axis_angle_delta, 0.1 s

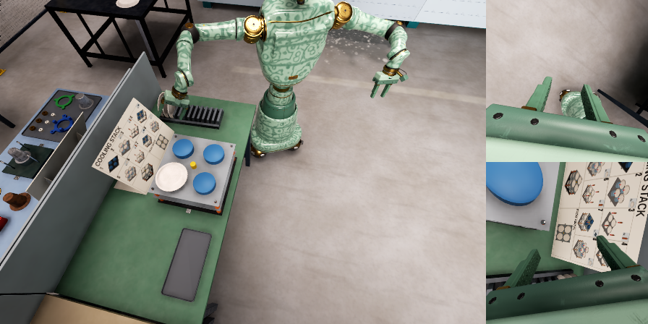R 362 -736 250, 16 -54 -83, 1 -84 55, 96. L 469 351 217, 24 -11 -96, -8 -99 9, 50. Base. Camera 1190 -544 1127, -48 10 -87, 23 97 -2

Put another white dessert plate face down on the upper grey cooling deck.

right position: -4.4 -0.5 -0.4; rotation: 0.77 0.17 -0.62 9.8
left position: 0.0 0.0 0.0; rotation: 0.69 0.43 0.59 0.2
